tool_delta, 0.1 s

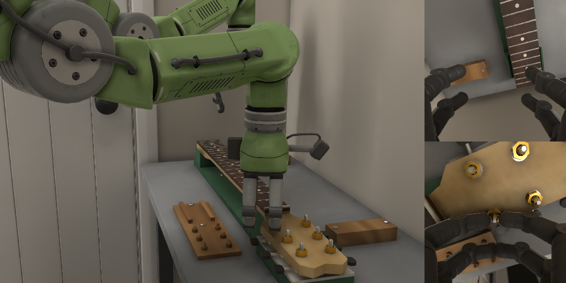R 74 308 704, 0 100 0, -12 0 -99, 7, tips 18 -12 131, 18 12 131, -18 6 129, -18 -6 129. L 62 207 1162, 0 100 0, -100 0 3, 66, tips 19 41 146, 18 -41 146, -18 -41 146, -18 41 146. Base. Camera 1222, 0 24 97, 100 0 0

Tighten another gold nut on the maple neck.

R500498500500500515493t500510494i500485491m500489493r500511493 L500500500500500500501t500500500i500499500m500499500r500501500 B500500500
